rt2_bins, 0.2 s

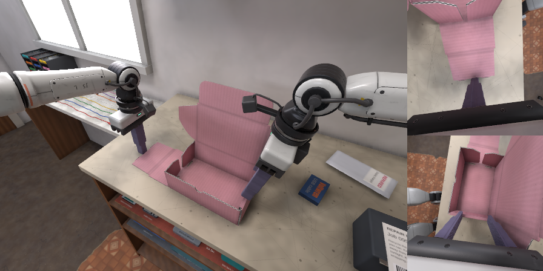R 459 -30 88, 7 20 -98, 96 -28 1, 75. L 561 331 12, 1 3 -100, -96 29 0, 0. Base. Camera 150 20 472, 74 18 -65, 23 -97 0

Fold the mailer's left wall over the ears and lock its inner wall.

0 128 128 128 128 128 128 106 127 129 131 128 128 128 255 128 128 128
